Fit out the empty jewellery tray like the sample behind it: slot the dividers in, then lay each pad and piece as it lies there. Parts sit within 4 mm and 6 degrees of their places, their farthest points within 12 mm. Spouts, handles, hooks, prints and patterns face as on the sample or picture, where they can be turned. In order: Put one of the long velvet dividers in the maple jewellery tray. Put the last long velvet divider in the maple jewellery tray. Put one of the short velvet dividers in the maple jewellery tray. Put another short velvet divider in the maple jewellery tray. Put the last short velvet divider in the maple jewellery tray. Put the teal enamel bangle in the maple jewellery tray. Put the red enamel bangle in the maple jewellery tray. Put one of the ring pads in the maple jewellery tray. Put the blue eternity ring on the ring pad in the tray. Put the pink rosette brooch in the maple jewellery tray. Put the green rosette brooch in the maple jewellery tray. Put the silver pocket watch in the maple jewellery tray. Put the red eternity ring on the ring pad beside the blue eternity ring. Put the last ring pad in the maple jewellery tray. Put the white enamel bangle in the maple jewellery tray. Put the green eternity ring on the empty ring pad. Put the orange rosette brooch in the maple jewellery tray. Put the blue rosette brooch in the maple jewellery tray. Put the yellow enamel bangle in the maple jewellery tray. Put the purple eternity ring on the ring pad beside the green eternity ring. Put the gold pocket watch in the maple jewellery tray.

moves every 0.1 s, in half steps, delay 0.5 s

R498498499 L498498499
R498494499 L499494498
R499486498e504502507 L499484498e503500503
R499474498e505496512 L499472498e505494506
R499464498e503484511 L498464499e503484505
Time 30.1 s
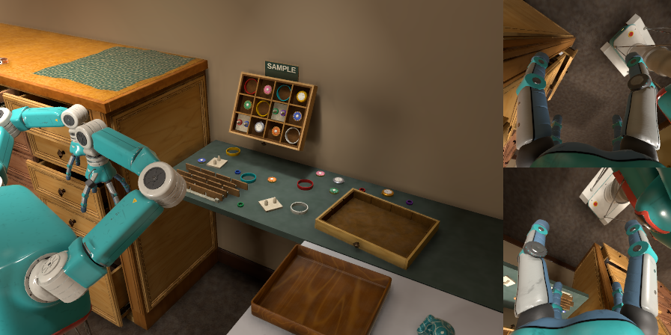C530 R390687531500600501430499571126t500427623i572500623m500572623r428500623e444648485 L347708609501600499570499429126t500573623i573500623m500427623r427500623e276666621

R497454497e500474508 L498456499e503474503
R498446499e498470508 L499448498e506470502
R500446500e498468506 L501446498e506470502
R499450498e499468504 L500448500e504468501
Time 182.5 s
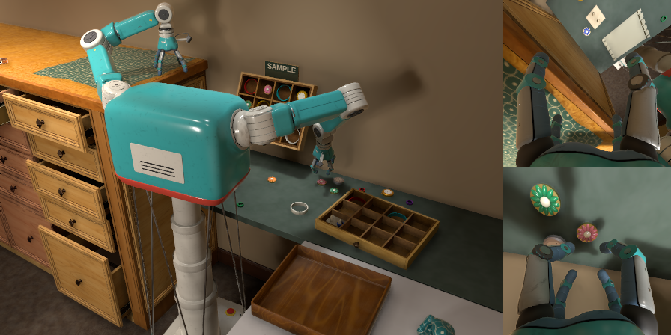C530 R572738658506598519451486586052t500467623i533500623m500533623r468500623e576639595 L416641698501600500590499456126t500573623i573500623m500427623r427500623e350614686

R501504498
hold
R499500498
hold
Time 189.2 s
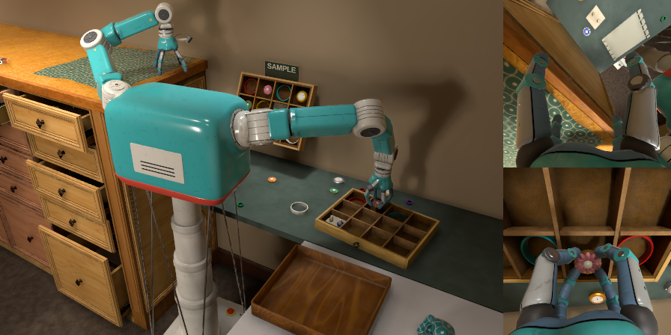C530 R615743598500600500492500600033t500478623i523500623m500525623r476500622e585639557 L416641698501600500590499456126t500573623i573500623m500427623r427500623e350614686

R498508501
R499508498i484501494m501484494r514501494
R501508498i484501494m501484494r514501494
R501508498t500511496i484501494m501484494r514501494
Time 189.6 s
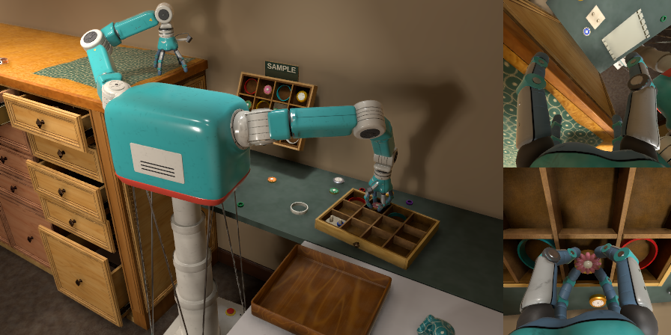C530 R616745598500600500492500600033t500478623i523500623m500525623r476500622e585640558 L416641698501600500590499456126t500573623i573500623m500427623r427500623e350614686

R498508499i484501493m501484494r514501494
R498508499i484501493m501484494r514501494
R501510498t500511495i484501493m501484494r514501494
R501510498i485501493m501484494r514501494
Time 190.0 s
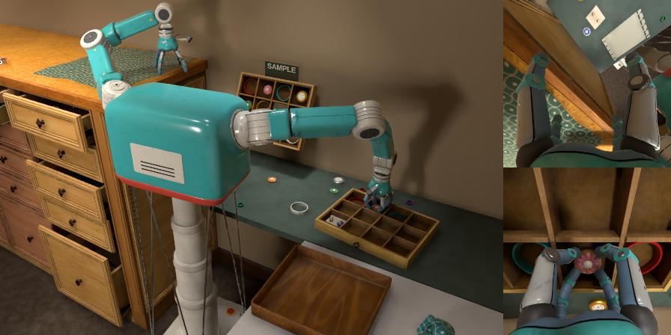C530 R615748598500600500492500600033t500478623i523500623m500525623r476500622e585641560 L417641698501600500590499456126t500573623i573500623m500427623r427500623e350614686

R498508499i485501493m501484494r514501494
R499506498i485501493m501484494r514501494
R499496498i485501494m501484494r514501494
Ri485501494m501484494r514501494
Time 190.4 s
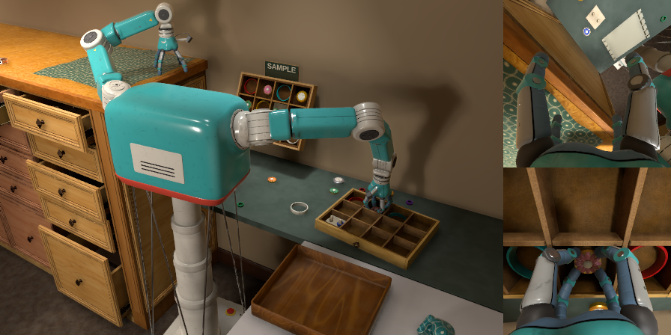C530 R615750598500600500492500600033t500478624i523500623m500525623r476500622e585642561 L416641698501600500590499456126t500573623i573500623m500427623r427500623e350614686

Ri485501494m501484494r514501494
Ri485501494m501484494r514501494
Ri485502494m501484494r514502494
Ri485502494m501484494r514502494
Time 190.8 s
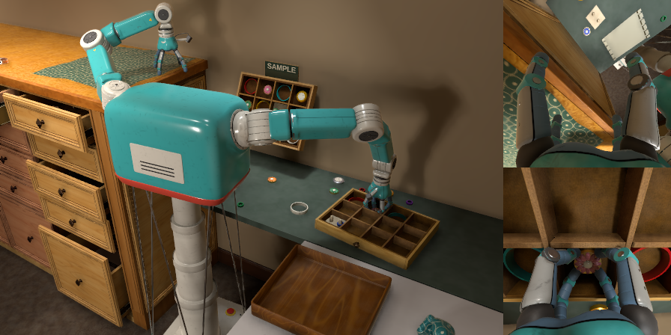C530 R615751598500600500492500600033t500478623i523500623m500525623r476500622e585644561 L416641698501600500590499456126t500573623i573500623m500427623r427500623e350614686

Rt500506498i491501497m501491497r508501497
Rt500501500i499500500m500499500r501500500
Rt500499500i501500500m500501500r499500500
Rt500498500i503500500m500503500r497500500
Rt500497500
hold
Ri503500500r498500500
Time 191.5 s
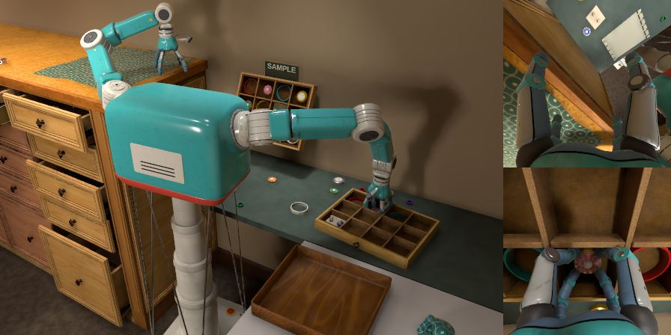C530 R615751598500600500492500600035t500477624i524500623m500526623r476500623e585644561 L417641698501600500590499456126t500573623i573500623m500427623r427500623e350614686

Rm500502500r497500500
Ri504500500
Rt500500499i505500500r496500500
hold
Rm500503500
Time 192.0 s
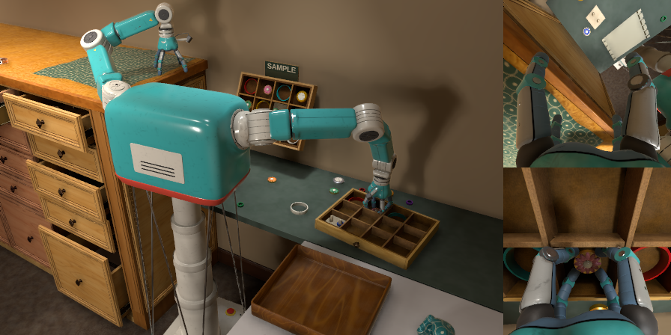C530 R615751598500600500492500600040t500474624i525500623m500528623r475500623e585644561 L417641698501600500590499456126t500573623i573500623m500427623r427500623e350614686

Ri506500500r495500500
hold
Ri507500501r494500501
R499492498m500504500
R499474496m500504501r493500502
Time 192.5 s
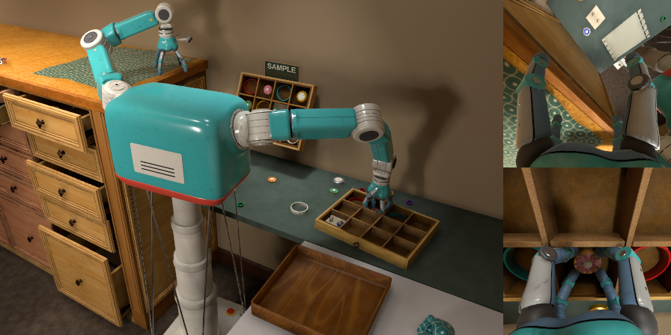C530 R615751599500600500492500600040t500474623i525500622m500528623r475500622e585644561 L417641698501600500590499456126t500573623i573500623m500427623r427500623e350614686

R496454501i507500501m500505501
R483438516i505500501m500500501
R469438537500502500500t500499500i499500500m500497500r503500500
R451458561500504500500i496500500
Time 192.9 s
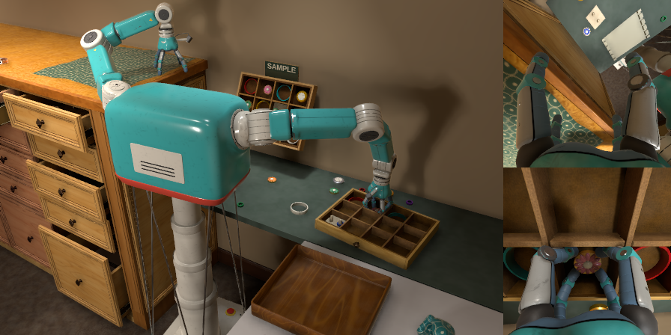C530 R615751599500600500492500600040t500474623i525500622m500527622r474500622e585643561 L417641698501600500590499456126t500573623i573500623m500427623r427500623e350614686

R436478577500504500500e497484545
R430492584500504500500i497500500r502500500
R430496584500504500500
R430498584500504500500
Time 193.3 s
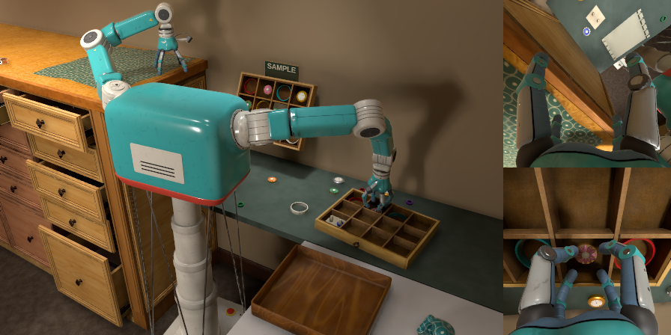C530 R613741601500600500492500600043t500474623i532500623m500531623r468500623e584636558 L416641698501600500590499456126t500573623i573500623m500427623r427500623e350614686

R430502582500504500500
R437512573500506500500e485514573
R449520562e484516564
R466528538e487520546
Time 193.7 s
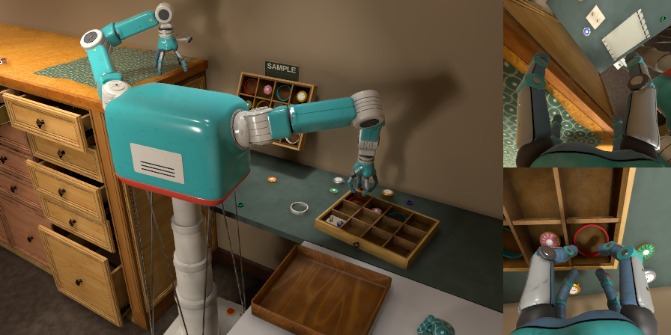C530 R600737618500600500496500600041t500473623i528500623m500528623r472500623e584634569 L416641698501600500590499456126t500573623i573500623m500427623r427500623e350614686

R483530516
R495518503
hold
hold
